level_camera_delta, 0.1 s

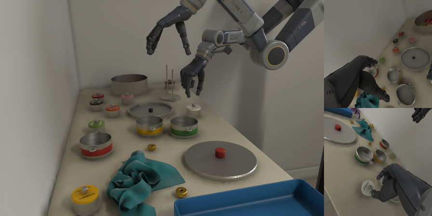R 116 307 1022, -3 100 -2, -78 -3 -63, 21, tips 15 22 124, 16 72 125, 6 44 74, -10 40 66, -21 39 60. L 21 118 868, -3 100 1, 98 3 -20, 96, tips 15 12 123, 21 -106 124, 4 -106 125, -13 -107 122, -28 -104 102. Base. Camera 404, -1 34 94, 100 3 0

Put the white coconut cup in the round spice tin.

R500517500500500500488t501511498i501484497m500500498r500500498l500500498 L500500500
